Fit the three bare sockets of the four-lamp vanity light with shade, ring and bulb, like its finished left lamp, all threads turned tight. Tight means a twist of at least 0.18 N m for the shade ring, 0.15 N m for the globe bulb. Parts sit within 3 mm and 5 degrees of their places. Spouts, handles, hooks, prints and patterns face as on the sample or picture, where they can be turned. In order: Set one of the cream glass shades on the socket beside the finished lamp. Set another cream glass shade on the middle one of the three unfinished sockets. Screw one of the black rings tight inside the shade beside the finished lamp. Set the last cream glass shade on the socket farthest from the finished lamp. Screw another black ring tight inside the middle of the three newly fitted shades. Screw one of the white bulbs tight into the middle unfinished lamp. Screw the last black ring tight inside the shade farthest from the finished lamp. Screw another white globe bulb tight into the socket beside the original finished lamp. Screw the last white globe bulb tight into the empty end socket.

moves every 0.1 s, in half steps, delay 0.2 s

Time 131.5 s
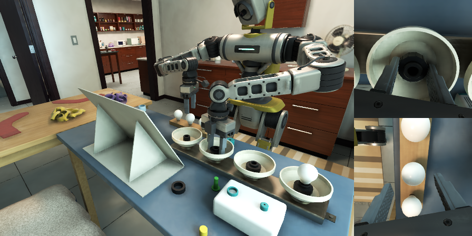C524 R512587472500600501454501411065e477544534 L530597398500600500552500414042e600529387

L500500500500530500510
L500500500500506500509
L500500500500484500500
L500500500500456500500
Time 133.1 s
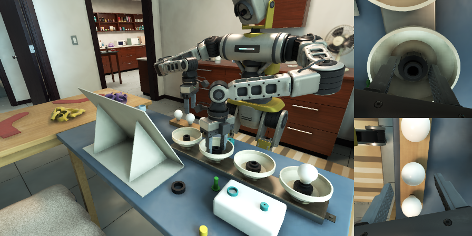C524 R512587472500600501454501411065e477544534 L530597398500600500588500548051e600532387

L500500500500382500500
L500500500500382500500
L500500500500382500500
L500500500500382500500
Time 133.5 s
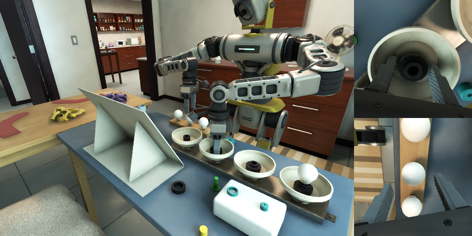C524 R512587472500600501454501411065e477544534 L530597398500600500506500600051e600532387

L500500500498382499500
L500500500498382499500
L500500500500382500500
L500500500500382500500
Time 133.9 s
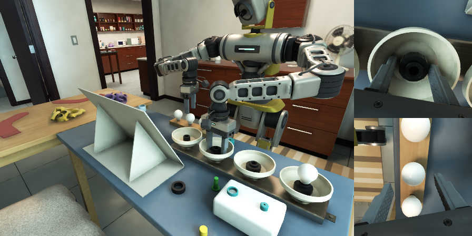C524 R512587472500600501454501411065e477544534 L530597398500600500426500567051e601534387

L500500500500382500500
L500500500500382500500
L500500500500386500500
L500502500500400500500
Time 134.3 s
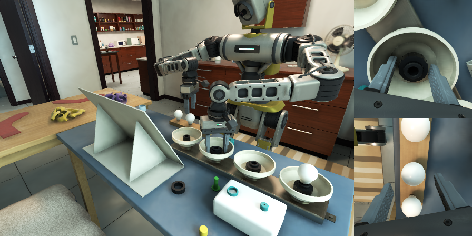C524 R512587472500600501454501411065e477544534 L530597398500600500400500495051e601537388

L499500502500418500487
L500500500500444500500
L500500500500466500500
L500500500500484500500
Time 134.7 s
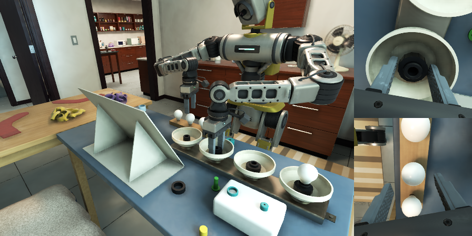C524 R512587472500600501454501411065e477544534 L530597398500600500439500421041e601539388

L500500500500496500496
hold
hold
L500500500500534500500
L500500500500572500500
